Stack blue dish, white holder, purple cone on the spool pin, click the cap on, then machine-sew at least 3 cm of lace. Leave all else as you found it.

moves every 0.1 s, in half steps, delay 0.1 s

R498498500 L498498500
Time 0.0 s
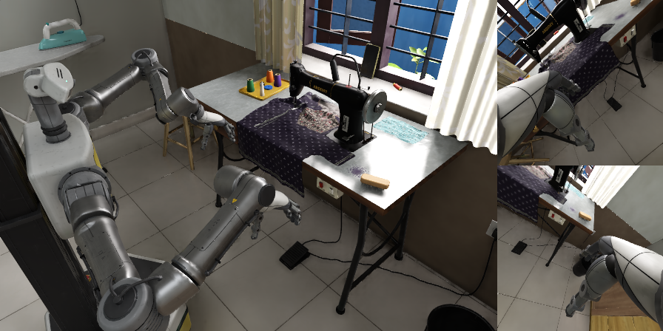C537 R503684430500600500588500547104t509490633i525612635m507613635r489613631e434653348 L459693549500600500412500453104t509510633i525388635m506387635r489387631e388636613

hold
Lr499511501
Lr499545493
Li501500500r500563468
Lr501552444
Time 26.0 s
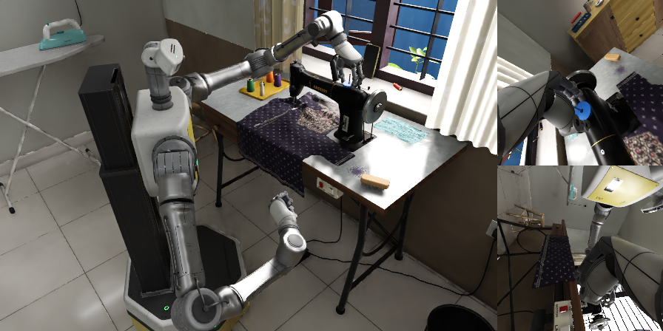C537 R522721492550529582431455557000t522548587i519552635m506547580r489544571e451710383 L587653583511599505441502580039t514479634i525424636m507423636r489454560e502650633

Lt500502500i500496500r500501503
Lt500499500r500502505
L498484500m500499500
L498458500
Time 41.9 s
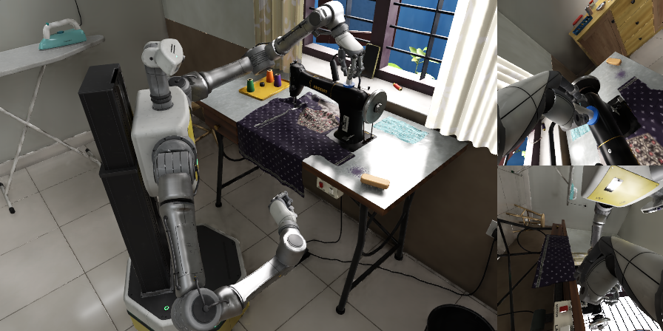C537 R522721492550529582431455557000t522548587i519552635m506547580r489544571e451710383 L587645583509599505440502580015t516467634i526438636m507433635r489453560e503644630

Li500497500
L499500502t500499500i500496500m500499500r500502505
L499494502i499496500m500501500r500503507
L498472500r500503507
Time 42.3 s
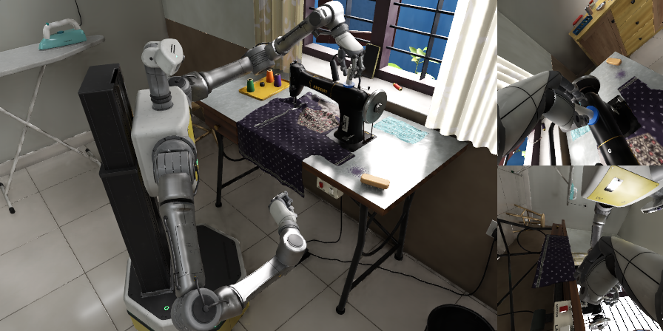C537 R522721492550529582431455557000t522548587i519552635m506547580r489544571e451710383 L587645583509599505440502580020t515469634i526434636m507430635r489454563e503644630

L496444501t500501500i500497500m500499500r500501505
L489418507t499504500i500495500m500496500r500501504e498438482
L477408516500498500500t499508500i500492500m500492500r500500503e493434487
L450434539500494500500t498510500i500490500m500490500
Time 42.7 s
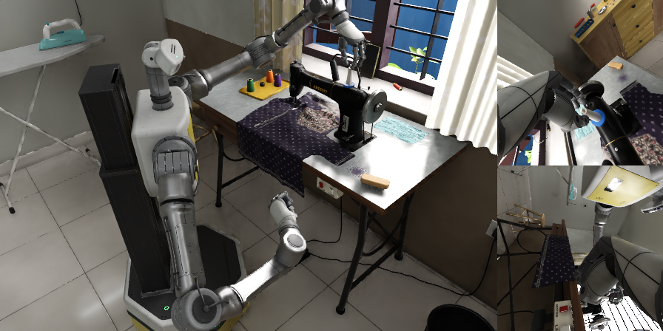C537 R522721492550529582431455557000t522548587i519552635m506547580r489544571e451710383 L586632584509599504440502580026t515470634i526429636m507428635r489457570e503636627

L426474559500490500500t498510500i500489500m500489500
L414498577500490500500m500493500
L415506581500490500500
L419510583500488500500
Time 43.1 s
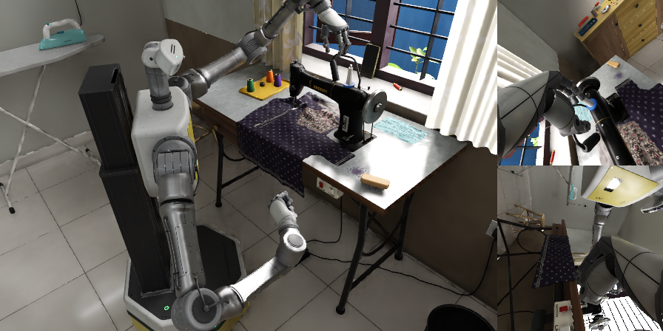C537 R522721493549529582431455557000t522548587i519552635m506547580r489544571e451710383 L571626597510599505435502576048t513481634i526417636m507417635r489456571e495634639

L426514586500488502500
L429518589499490502500
L430518591499490502500
L430518591500488502500
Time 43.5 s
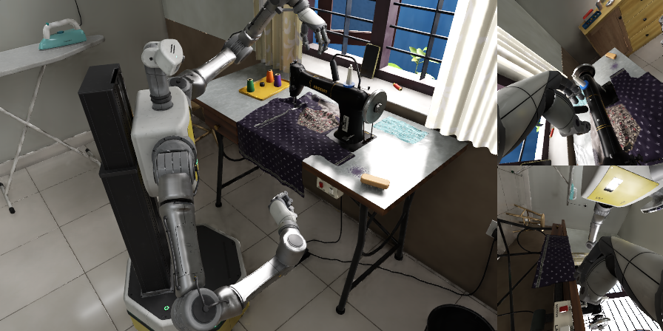C537 R522721492549529582431455557000t522548587i519552635m506547580r489544571e451710383 L553630617509599506428503570049t513482634i526416636m507416635r489456571e475641659

L429518589500488502500
L429518587500490502500e406508552
L431518587500490502500
L433520588500488502500
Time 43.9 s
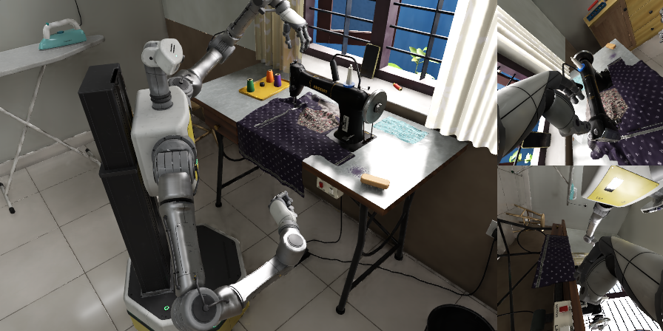C537 R522721493549529582431455557000t522548587i519552635m506547580r489544571e451710383 L540633634509599507423502564049t513482634i526416636m507416635r489456571e460643667

L437524589500488502500
L444530592500488502500
L452538592500488500500
L467548592500488500500
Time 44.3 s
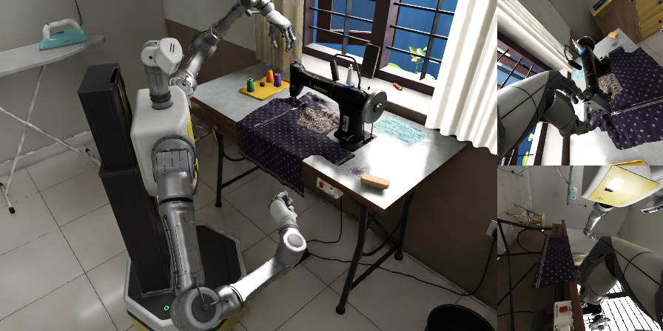C537 R522721493549529582431455557000t522548587i519552635m506547580r489544571e451710384 L527640654508599507418502557049t513482634i526416636m507416635r489456571e439643674

L479556592500488502500
L492566586500488502500
L503572582502488501500
L509574580502488500500
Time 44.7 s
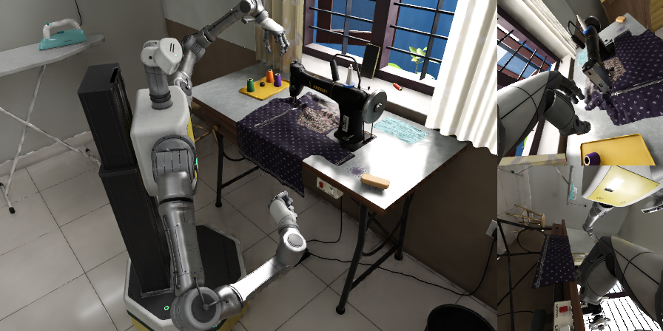C537 R522721493550529582431455557000t522548587i519552635m506547580r489544571e451710383 L523653673507600507413502549049t513482634i526416636m507416635r489456571e425645676

L511576580502490500500
L513576579502490500500
L515576577502488500500
L514574575502488500500e516532498
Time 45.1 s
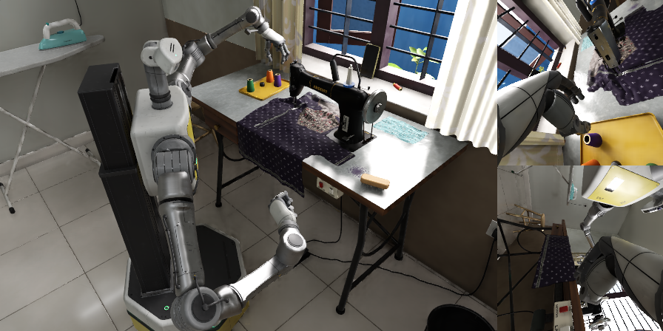C537 R522721493550529582431455557000t522548587i519552635m506547580r489544571e451710383 L526672693506600508409502541049t513482634i526416636m507416635r489456571e425654677

L511570571502490500500e520526497
L510554557502492500500e524526498
L509536537502494500500
L504518517
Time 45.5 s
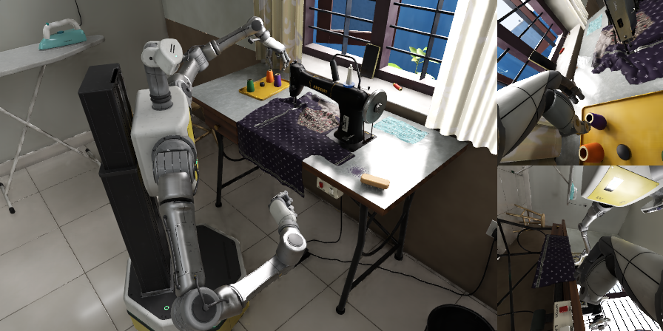C537 R522721493550529582431456557000t522548587i519552635m506547580r489544571e451710383 L528684705505600508407502536049t513482634i526416636m507416635r489456571e428658676

hold
hold
hold
hold
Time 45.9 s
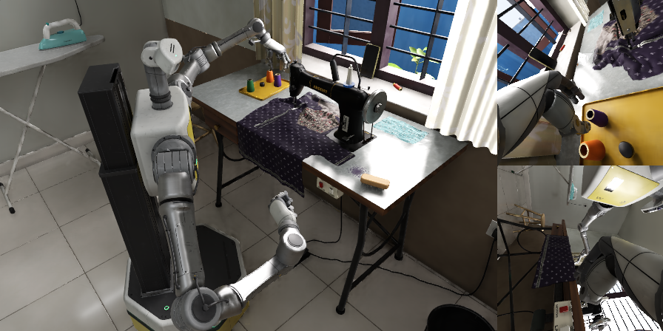C537 R522721493550529582431455557000t522548587i519552635m506547580r489544571e451710383 L529685707505600508406502535049t513482634i526416636m507416635r489456571e429660676

hold
hold
L499496496
L501496494
L499496496
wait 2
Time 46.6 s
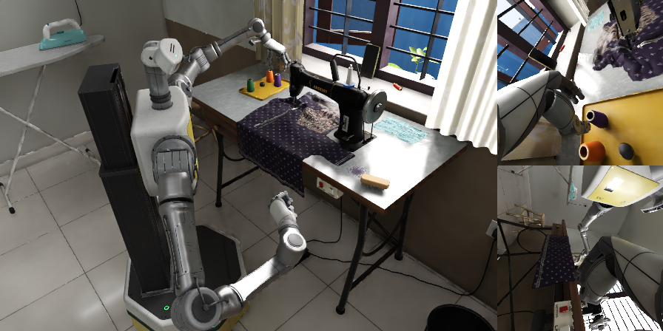C537 R522721493550529582431455557000t522548587i519552635m506547580r489544571e451710383 L529685706505599508406502535049t513482634i526416636m507416635r489456571e429660676

hold
L498516499
L498536499
L498548499
L498550499
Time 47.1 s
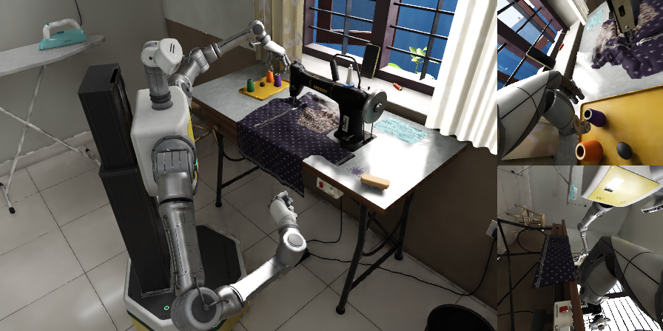C537 R522721493550529582431455557000t522548587i519552635m506547580r489544571e451710383 L529690707505600508406502535049t513482634i526416636m507416635r489456571e428663676

L498542499
L498528499
L499512496
L499504496
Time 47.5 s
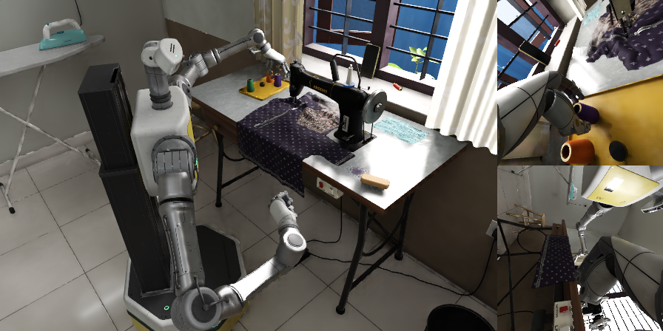C537 R522721493550529582431455557000t522548587i519552635m506547580r489544571e451710383 L528699707505600508406502535049t513482634i526416636m507416635r489456571e427666676

hold
Lt501495500i500502500m500502500
L498496499t501492500i500505500m500505500
Li500505500m500505500
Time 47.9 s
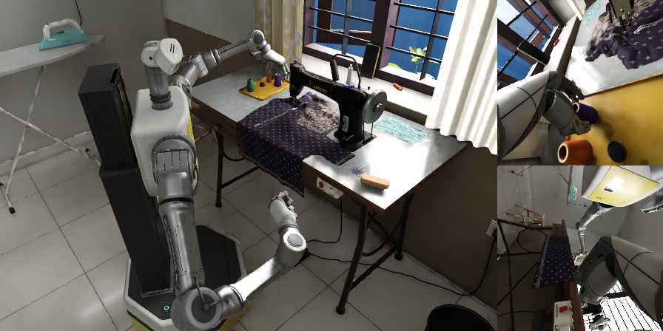C537 R522721493550529582431455557000t522548587i519552635m506547580r489544571e451710383 L529699706505600508406502535045t514479634i526417636m507417635r489456571e427666676

Lt501495500i500506500m500505500
Lt501496500i500506500m500505500
Lt501496500i500506500m500505500
Lt501495500i500506500m500505500
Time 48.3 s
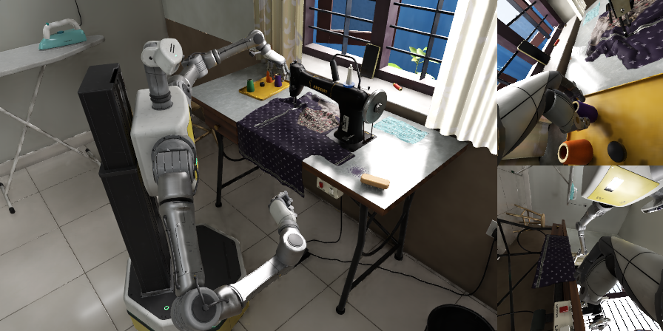C537 R522721493550529582431455557000t522548587i519552635m506547580r489544571e451710383 L528699706505600508406502535033t515473634i526424636m507423635r489456571e427666676

Lt500500499i500506500m500502500
Lt500495499i500502499m500502499
Lt501488497i499504498m500505498r500500498
Lt502481495i499506498m500507497r500500497
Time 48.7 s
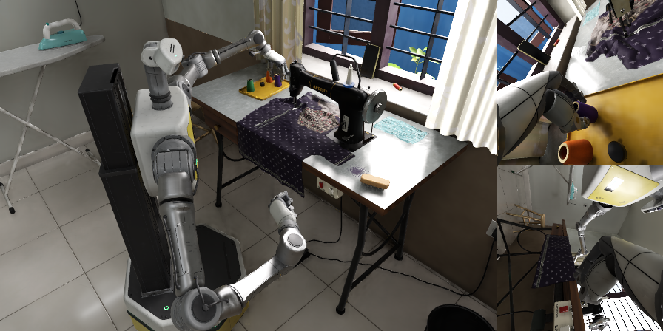C537 R522721493550529582431455557000t522548587i519552635m506547580r489544571e451710383 L529699706505600508406502535029t515473634i526429636m507426636r489456571e427666676

Lt502482495i499508498r500500497
Lt501483495m499508497r500500497
Lt501483496i498509498r500500497
Lt501484496r500500497
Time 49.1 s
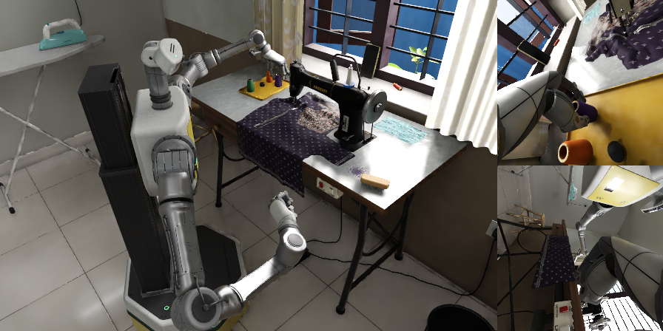C537 R522721493550529582431455557000t522548587i519552635m506547580r489544571e451710383 L529699706505600508406502535026t515470634i526428635m507426635r489456568e427666676

Lt501483496r500499497
Lt501483495r500499497
L500492498t501483495r500499497
L500472498t501483495r500499497
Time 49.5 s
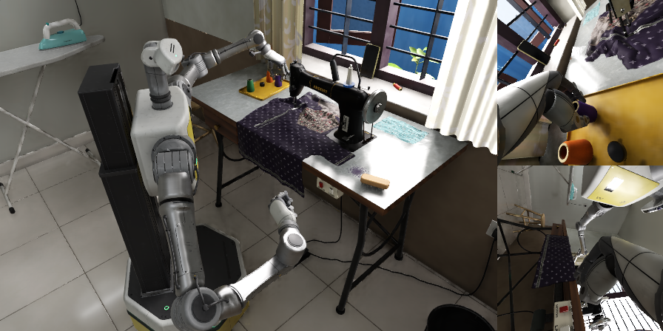C537 R522721493550529582431455557000t522548587i519552635m506547580r489544571e451710383 L529699706505600508406502535026t515470634i525428636m506427635r489455563e427666676

L498444499t501483495
L498414499t501483495r500499499
L497396497t501483495r500499499
L495392481500502500500t501484495
